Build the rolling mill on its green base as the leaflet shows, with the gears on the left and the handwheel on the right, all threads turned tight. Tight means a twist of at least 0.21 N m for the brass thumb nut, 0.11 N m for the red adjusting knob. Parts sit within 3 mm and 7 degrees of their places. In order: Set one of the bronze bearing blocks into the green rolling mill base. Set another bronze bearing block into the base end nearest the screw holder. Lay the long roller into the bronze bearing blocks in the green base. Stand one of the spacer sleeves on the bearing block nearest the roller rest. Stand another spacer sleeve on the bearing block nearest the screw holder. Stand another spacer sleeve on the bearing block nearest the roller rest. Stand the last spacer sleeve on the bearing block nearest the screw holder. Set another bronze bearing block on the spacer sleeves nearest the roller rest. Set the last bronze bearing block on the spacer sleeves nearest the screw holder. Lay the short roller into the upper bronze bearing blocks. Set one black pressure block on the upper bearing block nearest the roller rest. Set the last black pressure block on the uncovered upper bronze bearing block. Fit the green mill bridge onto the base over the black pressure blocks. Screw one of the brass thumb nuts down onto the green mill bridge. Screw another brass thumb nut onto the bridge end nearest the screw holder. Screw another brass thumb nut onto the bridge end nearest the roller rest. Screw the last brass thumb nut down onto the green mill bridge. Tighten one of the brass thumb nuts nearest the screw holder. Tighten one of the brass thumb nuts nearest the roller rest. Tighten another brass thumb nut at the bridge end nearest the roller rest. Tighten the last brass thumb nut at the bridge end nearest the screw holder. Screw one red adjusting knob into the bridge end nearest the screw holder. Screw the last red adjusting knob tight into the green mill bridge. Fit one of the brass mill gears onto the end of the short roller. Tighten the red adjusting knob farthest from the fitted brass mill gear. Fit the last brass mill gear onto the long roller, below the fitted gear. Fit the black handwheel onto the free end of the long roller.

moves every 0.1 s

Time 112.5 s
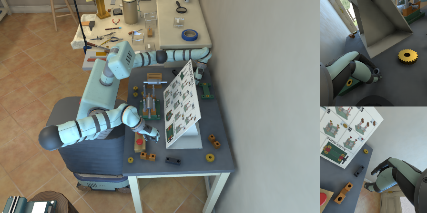C549 R490733403500600500597500477017t513519604i513560606m505537562e400684374 L553775541466594499496500600008t513475605i513446606m506464562e500747577

Lt500489497i501510497m500500498
Lt501486496i502513496m500500497
hold
Lt501488497i502511497m500500497
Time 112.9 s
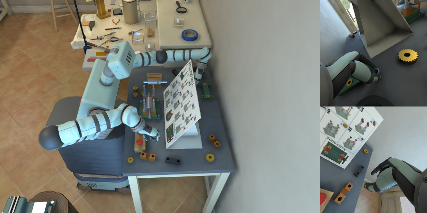C549 R490733403500600500597500477017t513519604i513560606m505537562e400684374 L553775541466594499496500600006t513474604i513447605m506463559e500747577

Lt500492498i501507498
Lt500494498i500506498m500500497
hold
Lm500500498
L499492499t500494499m500499498
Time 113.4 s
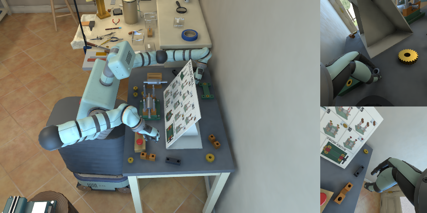C549 R490733403500600500597500477017t513519604i513560606m505537562e400684374 L553775541466594499496500600007t513474604i513447605m506463556e500747577

L499479497501500499500
L501466490503499497500e507485492
L504456481505498495500
L506450473507497494500
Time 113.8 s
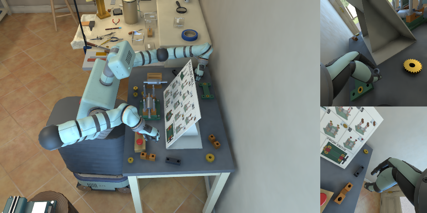C549 R490732403500600500597500477017t513519604i513560606m505537562e400684374 L554764538469595501495497600008t513475605i513447605m506462555e502740575

L507447468508497492500
L506446466507497491500
L505447466507497491500
L503447466506497491500
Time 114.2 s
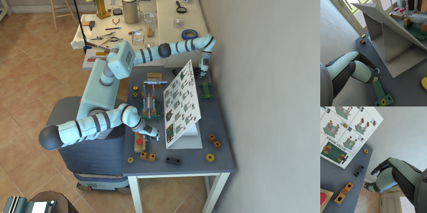C549 R490733403500600500597500477017t513519604i513560606m505537562e400684374 L558738522481597513489485598008t513475605i513447605m506462555e506724564

L500447465504497491500
L496447465501498491500t500493498
L491448466498499491500t500492498i501507498
L481451469492501491500t501493498i501506498
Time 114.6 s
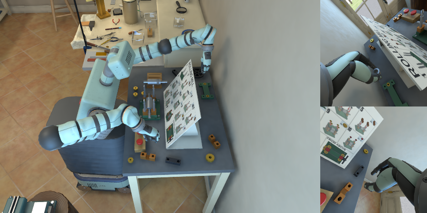C549 R490733403500600500597500477017t513519604i513560606m505537562e400684374 L558715506494599515484484597007t513474605i513447605m506462555e506708552

L469456472485503492500
L458468477480505495500t501492498i501507498
L448483482476508500500t500491498i501509498m500500499e503532526
L443498486478509504500t501489497i502510497
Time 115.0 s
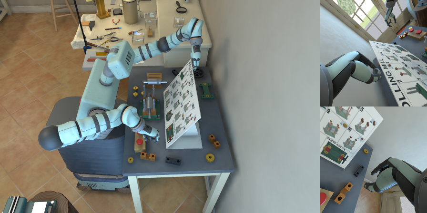C549 R490733403500600501597500477017t513519604i513560606m505537562e400684374 L544702495503600493489508599007t513474605i513447605m506462555e506713559

L443510486484509507500t501488497i502512497m500500499
L444519483491510510500t501487496i502513496m500500499
L446525480499509512500i502514496
L450529477505508512500t501487496
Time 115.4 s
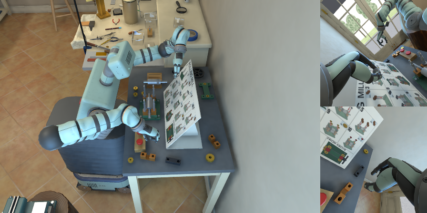C549 R490733403500600500597501477017t513519604i513560606m505537562e400684374 L516709485488596475501525597006t513474605i513447605m506462553e506725565

L453533476510509512500e505513485
L458534477512508511500e506510480
L464531479513506509500
L472527483511505507500
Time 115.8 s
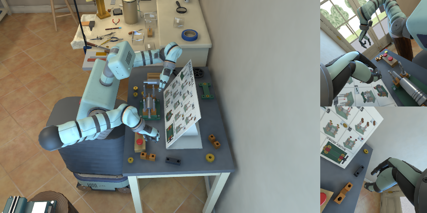C549 R490733403500600500597501477017t513519604i513560606m505537562e400684374 L497723475471596494508509599006t513474605i513447605m506462553e508728557

L480522488508504505500
L487516493506502504500t501489496i502511496
L493510497503501502500t500490497i501510497
L497505500t500494498i501506498
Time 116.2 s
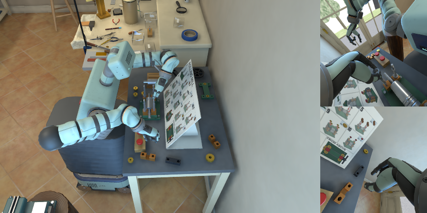C549 R490733403500600500597500477017t513519604i513560606m505537562e400684374 L491731471466594504512500599007t513474604i513447605m506462553e509730553

L499502501m500500501
hold
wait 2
L499499501
hold
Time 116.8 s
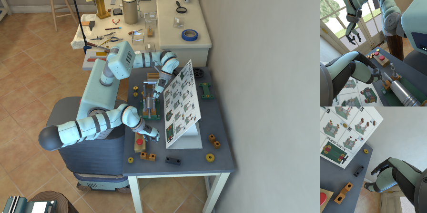C549 R490733403500600500597500477017t513519604i513560606m505537562e400684374 L491732471466594504512500599007t513474604i513447605m506462554e509731553

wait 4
L499498502
hold
hold
L500499501
hold
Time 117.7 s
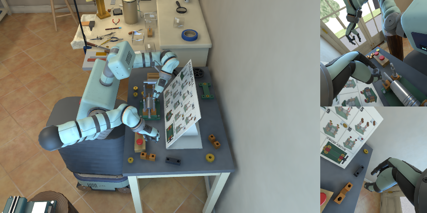C549 R490733403500600500597500477017t513519604i513560606m505537562e400684374 L491732471466594504512500599007t513474604i513447605m506462554e509731553

hold
L499499501501500499500
L499500501501500498500
L499503501501500498500
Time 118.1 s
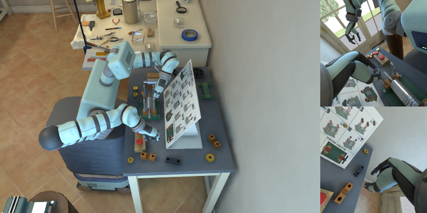C549 R490733403500600500597500477017t513519604i513560606m505537562e400684374 L491732471467594505512499599007t513474604i513447605m506462554e509730553

L499507501
L499510501
L498512501
L498511501
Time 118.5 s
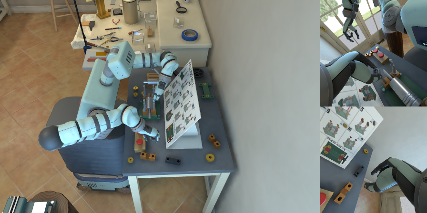C549 R490733403500600500597501477017t513519604i513560606m505537562e400684374 L491737471468595506512498599007t513474604i513447605m506462554e509733554

L499509501
L499507501
L499505501t501494499m500500501
L499503501
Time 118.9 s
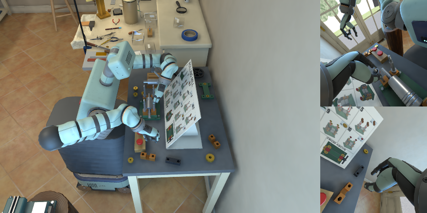C549 R490733403500600500597500477017t513519604i513560606m505537562e400684374 L491741471468595506512498599007t513474604i513447605m506462554e509736555

L499502501
hold
hold
hold
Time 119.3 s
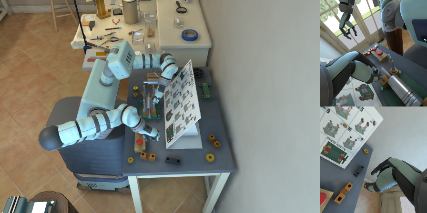C549 R490733403500600500597500477017t513519604i513560606m505537562e400684374 L491742471468595506512498599007t514475605i513447605m506462555e509737555

L499511501e498515499
L499523501
L499527501
L499525501
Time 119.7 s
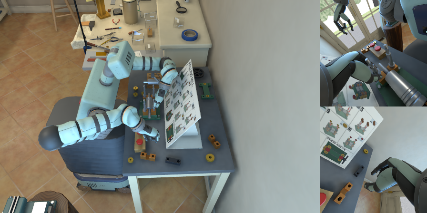C549 R490733403500600501597501477017t513519604i513560606m505537562e400684374 L491752471468594506512498599007t514475605i513447605m506462555e508745555

L499518501
L499510501
L499504501
L499501501
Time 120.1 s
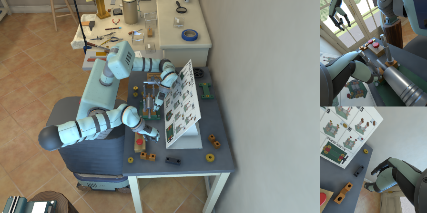C549 R490733403500600500597500477017t513519604i513560606m505537562e400684374 L491757471468595506512498599007t514475605i513447605m506462555e506749556

L499501501
L499501501
hold
Lt501493498
Lt501491498i501508498m500500499
Lt501490497i501510497
Lt501492498i501508498
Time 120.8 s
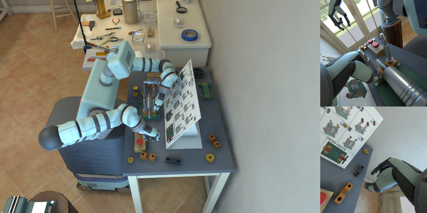C549 R490733403500600500597500477017t513519604i513560606m505537562e400684374 L491757471468595506512498599007t514474605i513447605m506462554e506750556

Lt500498499i500503499
Lt500501500i500499500m500500501
Lt500502500i500499500
Lt500502500i500498500
Lt500503500i500498500
